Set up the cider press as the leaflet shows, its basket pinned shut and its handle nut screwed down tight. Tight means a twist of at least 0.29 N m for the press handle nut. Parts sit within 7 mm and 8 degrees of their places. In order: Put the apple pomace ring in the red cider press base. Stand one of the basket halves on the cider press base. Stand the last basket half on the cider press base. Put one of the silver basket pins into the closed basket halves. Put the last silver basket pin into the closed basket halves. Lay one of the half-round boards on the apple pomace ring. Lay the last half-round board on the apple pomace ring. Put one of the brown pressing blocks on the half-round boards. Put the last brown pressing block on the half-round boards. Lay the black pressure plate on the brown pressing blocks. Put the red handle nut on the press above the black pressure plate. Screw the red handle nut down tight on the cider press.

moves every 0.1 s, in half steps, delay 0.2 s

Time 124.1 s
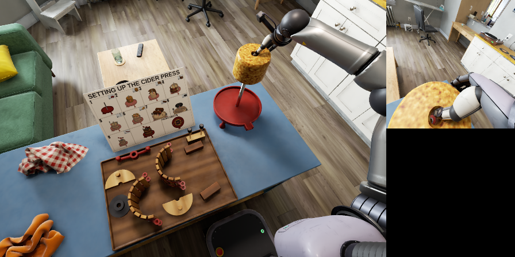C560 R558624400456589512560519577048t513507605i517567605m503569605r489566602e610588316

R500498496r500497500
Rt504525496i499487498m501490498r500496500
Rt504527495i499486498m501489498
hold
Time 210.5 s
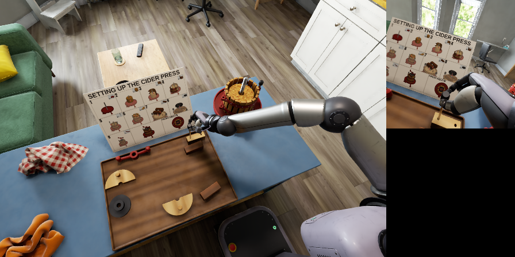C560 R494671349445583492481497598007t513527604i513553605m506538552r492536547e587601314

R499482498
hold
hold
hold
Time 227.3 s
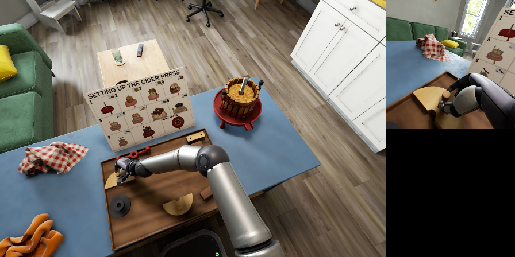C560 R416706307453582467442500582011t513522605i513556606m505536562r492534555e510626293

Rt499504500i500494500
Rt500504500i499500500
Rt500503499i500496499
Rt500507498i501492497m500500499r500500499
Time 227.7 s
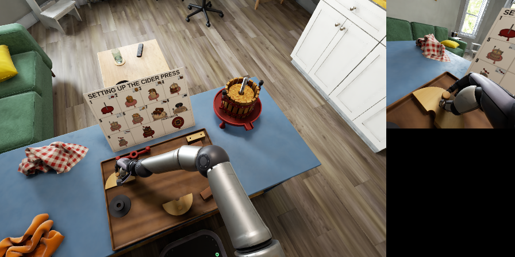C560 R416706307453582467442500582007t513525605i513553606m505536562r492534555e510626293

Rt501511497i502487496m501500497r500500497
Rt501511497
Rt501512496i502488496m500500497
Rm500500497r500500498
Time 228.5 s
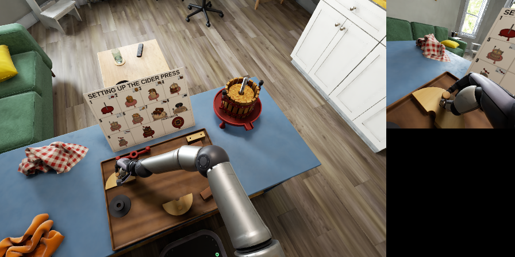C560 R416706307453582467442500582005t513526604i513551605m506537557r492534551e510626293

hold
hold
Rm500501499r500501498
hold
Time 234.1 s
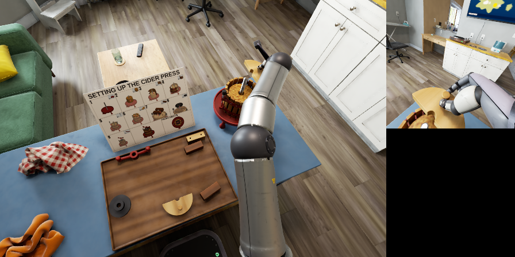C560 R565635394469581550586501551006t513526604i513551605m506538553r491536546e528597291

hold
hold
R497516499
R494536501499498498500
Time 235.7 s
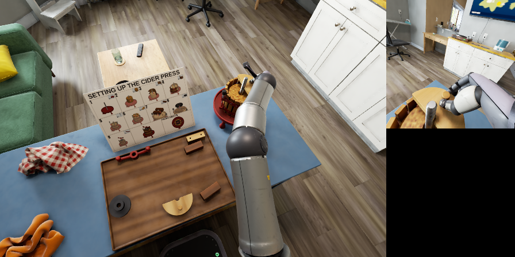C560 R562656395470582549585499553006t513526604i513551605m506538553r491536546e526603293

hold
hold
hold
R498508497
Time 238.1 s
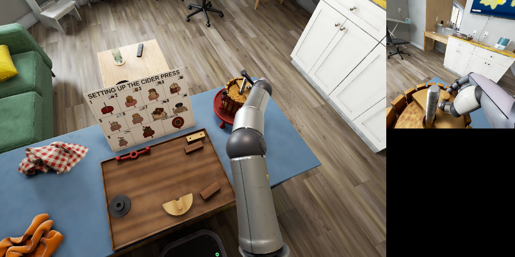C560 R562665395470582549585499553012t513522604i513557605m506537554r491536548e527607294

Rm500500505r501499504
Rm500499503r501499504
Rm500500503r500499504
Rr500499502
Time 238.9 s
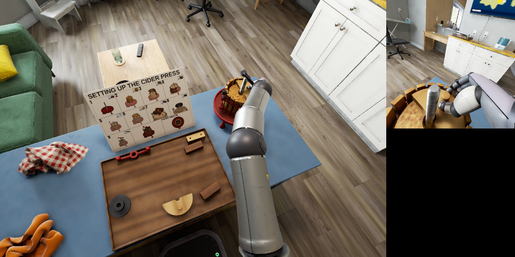C560 R562664395470582549585499553013t513522604i513557605m506537562r492534555e527607294

R498430497
R498426497
R498436497
R499456498
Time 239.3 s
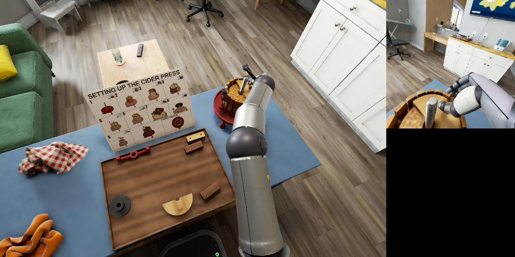C560 R562653395470582549585498553013t513522604i513557605m506537562r492534555e526603293

R499476498
hold
hold
hold
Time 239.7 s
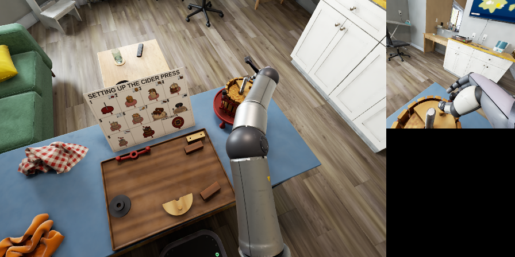C560 R562650395470582549585499553013t513522604i513557605m506537562r492534555e526601292

R489484485500496500500t500495500i500504500
R475472473500492500500e482460481
R451470447501486502500e474426459
R428478424501480502500
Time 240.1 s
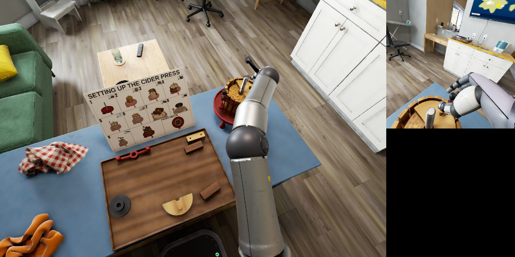C560 R559647393469582549583499556018t513518604i513560605m506537562r492534555e525598291

R414486407500476500500
R407490399499472498500
R403496397497470499500
R401502398497470499500
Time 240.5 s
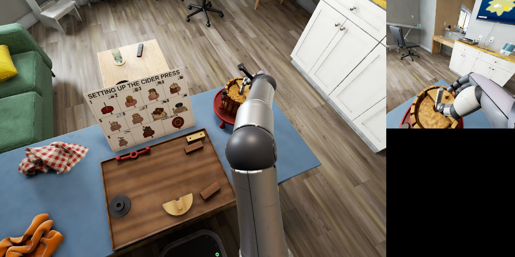C560 R545645377462581545575498566019t513517604i513561605m506537562r492534555e524580279

R401512398498470501500
R400520399498470501500
R401530400498472501500
R403538404500472500500
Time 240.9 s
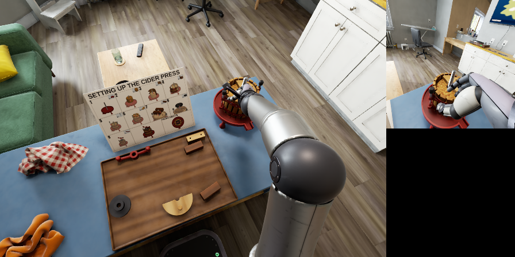C560 R531647362456582538564499577019t513517604i513561605m506537562r492534555e541568267

R405548407500472500500
R408554410500472500500
R412560412499474503500
R413564414499476503500
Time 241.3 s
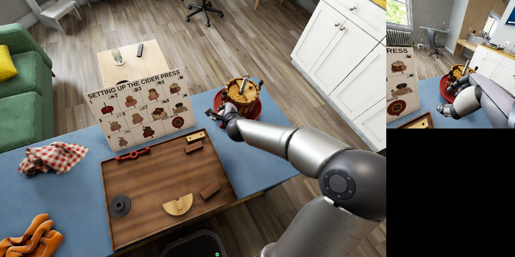C560 R513656343451582529549499587019t513517604i513561605m506537562r492534555e554570265

R416566415498476501500
R422562421500478500500
R436550433500480500500
R453536451501486502500
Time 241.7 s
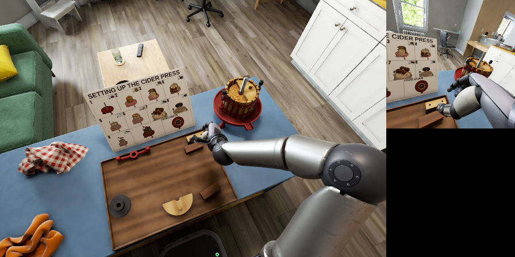C560 R500666331447582523538499592019t513517604i513561605m506537562r492534555e557576272

R471520470
R487510485498496501500
R494502494
hold
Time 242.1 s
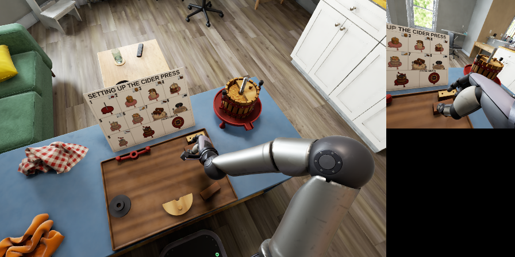C560 R494671324446582520533499595019t513517604i513561605m506537562r492534555e556580276

hold
hold
hold
R498500501
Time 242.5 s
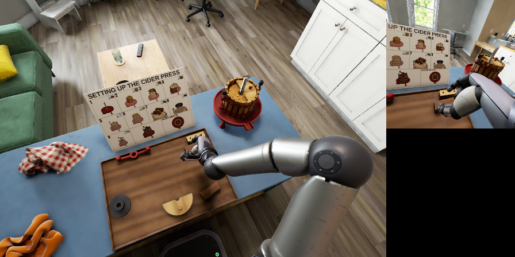C560 R494671324445582519532500595019t513517604i513561605m506537562r492534555e556580276

R498502501
hold
hold
hold
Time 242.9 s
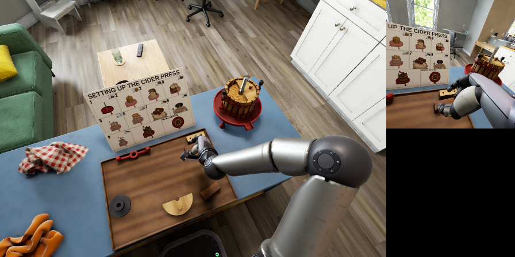C560 R494671324445582519532500595019t513517604i513561605m506537562r492534555e556580276

B500499500
B500493500
B500482500
B500469500
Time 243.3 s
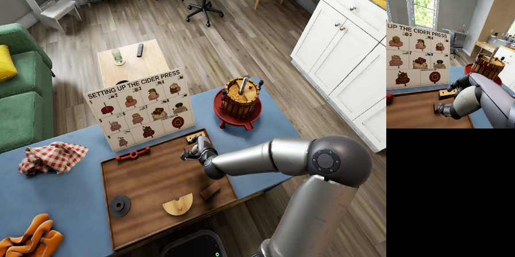C560 R495671325446582519532500595019t513517604i513561605m506537562r492534555e557580277

B500457500
B500447500
B500441501
B500437501
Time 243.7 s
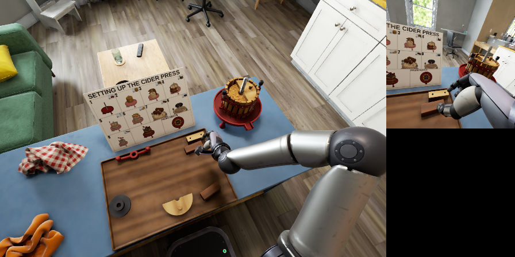C560 R511671331446582519532500595019t513517604i513561605m506537562r492534555e573580283

B500437500
B500440500
B500446500
B500454500
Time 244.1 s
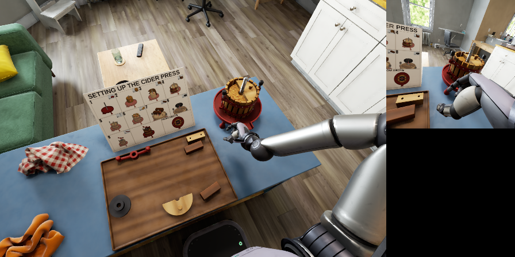C560 R537671341445582519532500595019t513517604i513561605m506537562r492534555e598580292

B500465500
B500477500
B500490500
hold
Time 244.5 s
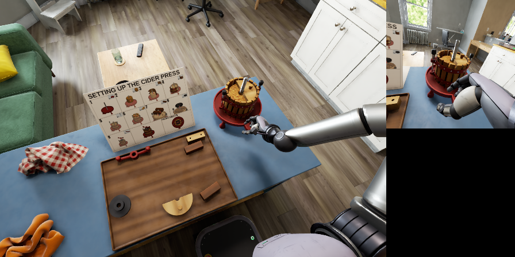C560 R552671346445582519532500595019t513517604i513561605m506537562r492534555e613580298

hold
R480502489500496500500 B500500500
R461506481500490500500
R429510465500482500500
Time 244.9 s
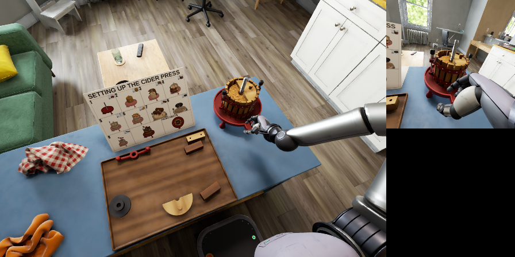C560 R550671345445582518531500595019t513517604i513561605m506537562r492534555e613580298

R402512450500476500500
R388516438500472500500
R387520429500472500500
R390522423500470500500
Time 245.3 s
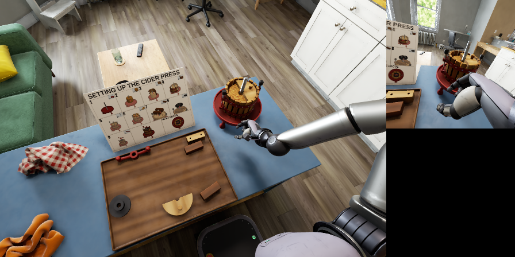C560 R537673338444582512520500598019t513517604i513561605m506537562r492534555e603581302

R392522417500470500500
R396524412500472500500
R400526408500472500500
R407528404500474500500
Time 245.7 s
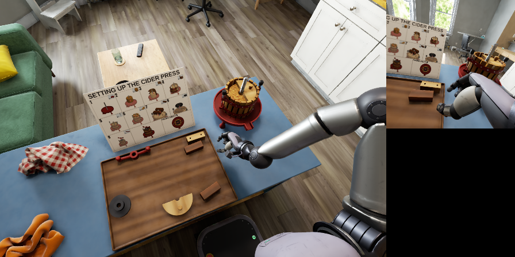C560 R518678324443582502503499600019t513517604i513561605m506537562r492534555e588584306

R411530399498474501500
R418530395498476501500
R422532393500476500500
R428534387500476500500
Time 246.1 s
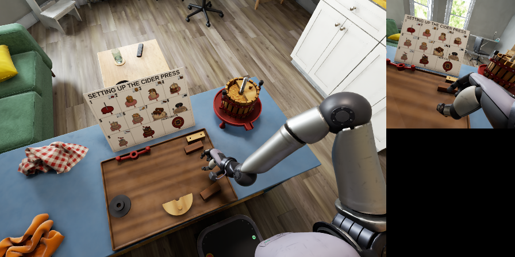C560 R503683307443582493488500599019t513517604i513561605m506537562r492534555e572589305

R432534387500476500500
R438532388500478500500
R442530395500480500500e433554484
R454526413498484501500e454562497
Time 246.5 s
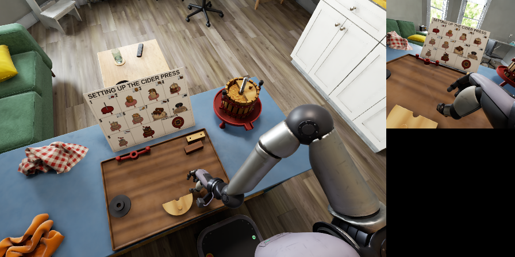C560 R491689288445582485474500597019t513517604i513561605m506537562r492534555e556596301

R466518437499488503500e478558510
R482510464e488540507
R493504483500496500500e495522503
hold
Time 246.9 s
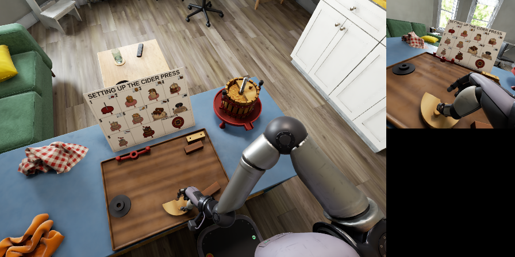C560 R484692275446582481466500594019t513517604i513561605m506537562r492534555e550605301

R499500498
hold
hold
R501518497e501528509
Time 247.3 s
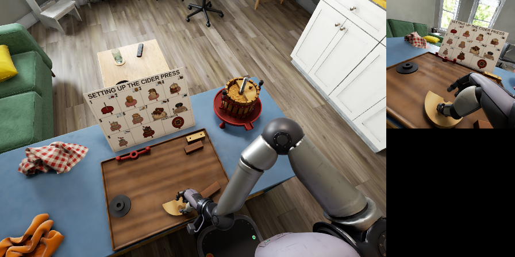C560 R484693275446582481466500594019t513517604i513561605m506537562r492534555e550606302

R501538495e500554516
R501552495e497568515
R502556496501502502500e495570512
R501552497e504570514
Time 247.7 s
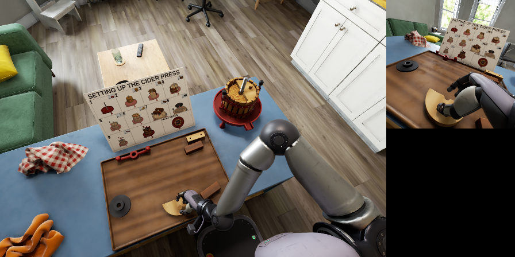C560 R484699274446582481466500594019t513517604i513561605m506537562r492534555e550612303

R501544497
R500528500500500500500
R500512500
hold
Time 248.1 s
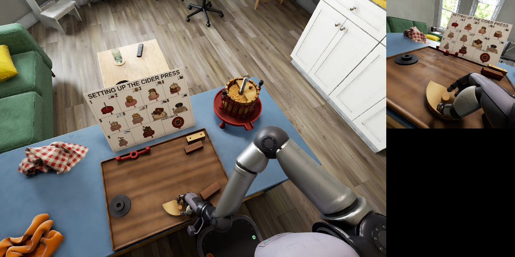C560 R484705274446582481467500594019t513517604i513561605m506537562r492534555e550622305

hold
hold
hold
hold
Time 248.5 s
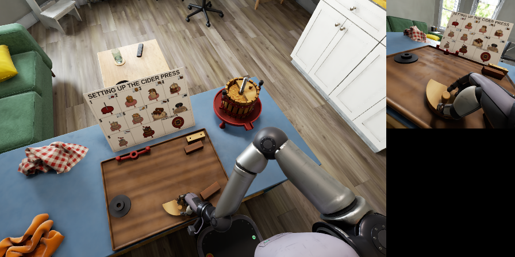C560 R484706274446582481466500594019t513517604i513561605m506537562r492534555e550623305

R502500499
hold
hold
Rt500505500i500495500
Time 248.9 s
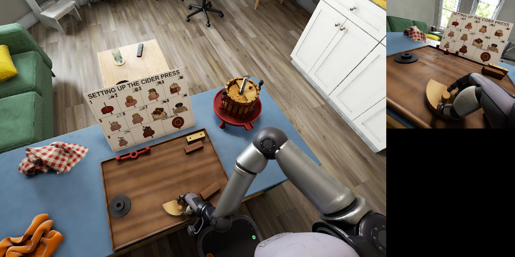C560 R484706274446582481466500594019t513517604i513561605m506537562r492534555e550623305

hold
Rt500505500i500495500
Rt500504500i500495500
Rt500504500i500495500
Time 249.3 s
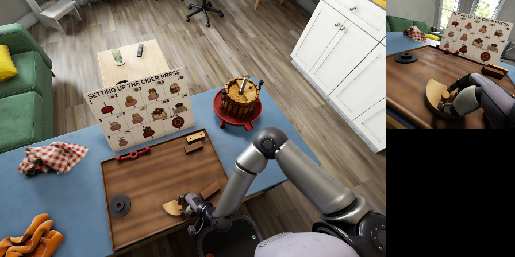C560 R484706274446582481466500594012t513522604i513556605m506537562r492534555e550623305

Ri500495500
Rt499504500i500494500
Rt499501500i500497499
Rt500505499i501494498m500500499
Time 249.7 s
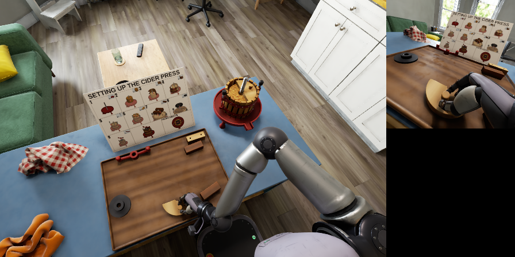C560 R484706274446582481466500594008t513524605i513552606m506537562r492534555e550623305

Rt501509497i502490496m500500497r500500498
Rt501512496i502489496
Rm500500497r500500497
R500498500t501512497i501489497m500500497
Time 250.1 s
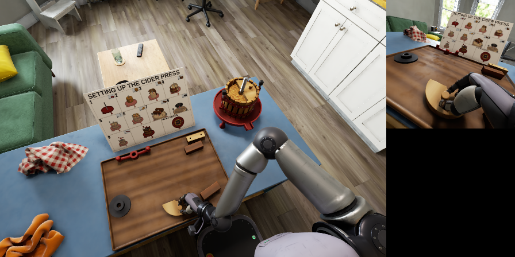C560 R484706274446582481466500594006t513525604i513551605m506537560r492534554e550623305

Rr500500498
Rm500500497r500500498
hold
Rm500500498r500500498
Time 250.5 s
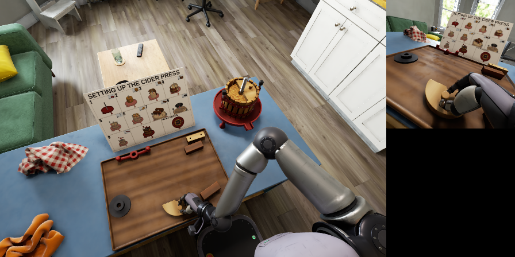C560 R484706274446582481466500594006t513525604i513551606m506537557r492534551e550623305

Rm500500498r500500498
hold
Ri502489496m500500498r500501498
hold
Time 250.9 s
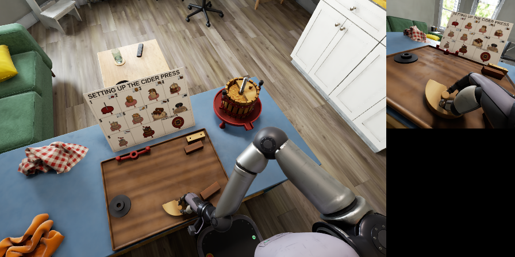C560 R484706274446582481466500594006t513525604i513551606m506537554r492534549e550622305

hold
R500496500
R502484499t502512496m500501499r500501499
R501470497
